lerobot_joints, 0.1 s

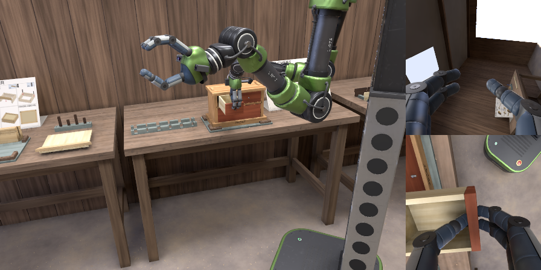R joints -24 4 100 -40 -91 -110, 501 -110 978, 2 -2 -100, -63 77 -2, 7, tips 0 -13 144, 12 12 146, -12 12 146. L joints 55 0 135 1 -71 0, 390 665 1353, 56 79 25, 15 21 -97, 40, tips 0 29 145, 12 -28 147, -12 -28 147. Torso joints 780. Base. Camera -46 1241 1489, 43 -80 -41, -89 -45 -5
{"right_j1.pos": -24.4, "right_j2.pos": 4.3, "right_j3.pos": 100.2, "right_j4.pos": -39.6, "right_j5.pos": -91.1, "right_j6.pos": -110.5, "right_grip.pos": 6, "right_thumb_x.pos": 0.0, "right_thumb_y.pos": -12.6, "right_thumb_z.pos": 143.9, "right_index_x.pos": 11.5, "right_index_y.pos": 11.9, "right_index_z.pos": 146.1, "right_middle_x.pos": -11.5, "right_middle_y.pos": 11.9, "right_middle_z.pos": 145.9, "left_j1.pos": 55.5, "left_j2.pos": 0.2, "left_j3.pos": 135.5, "left_j4.pos": 0.6, "left_j5.pos": -70.8, "left_j6.pos": -0.4, "left_grip.pos": 32, "left_thumb_x.pos": 0.0, "left_thumb_y.pos": 29.0, "left_thumb_z.pos": 145.5, "left_index_x.pos": 11.5, "left_index_y.pos": -28.2, "left_index_z.pos": 147.0, "left_middle_x.pos": -11.5, "left_middle_y.pos": -28.0, "left_middle_z.pos": 146.8, "t1.pos": 780.0, "forward.pos": 0.0, "left.pos": 0.0, "turn_left.pos": 0.0}

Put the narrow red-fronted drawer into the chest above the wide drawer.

{"right_j1.pos": -21.9, "right_j2.pos": 5.0, "right_j3.pos": 99.5, "right_j4.pos": -37.0, "right_j5.pos": -90.1, "right_j6.pos": -112.2, "right_grip.pos": 0, "right_thumb_x.pos": 0.0, "right_thumb_y.pos": 13.5, "right_thumb_z.pos": 128.9, "right_index_x.pos": 11.5, "right_index_y.pos": -12.4, "right_index_z.pos": 133.8, "right_middle_x.pos": -11.5, "right_middle_y.pos": -13.0, "right_middle_z.pos": 133.0, "left_j1.pos": 55.4, "left_j2.pos": 0.2, "left_j3.pos": 135.5, "left_j4.pos": 0.6, "left_j5.pos": -70.8, "left_j6.pos": -0.4, "left_grip.pos": 32, "left_thumb_x.pos": 0.0, "left_thumb_y.pos": 29.0, "left_thumb_z.pos": 145.4, "left_index_x.pos": 11.5, "left_index_y.pos": -28.3, "left_index_z.pos": 146.9, "left_middle_x.pos": -11.5, "left_middle_y.pos": -28.1, "left_middle_z.pos": 146.7, "t1.pos": 780.1, "forward.pos": -0.1, "left.pos": 0.0, "turn_left.pos": 0.0}
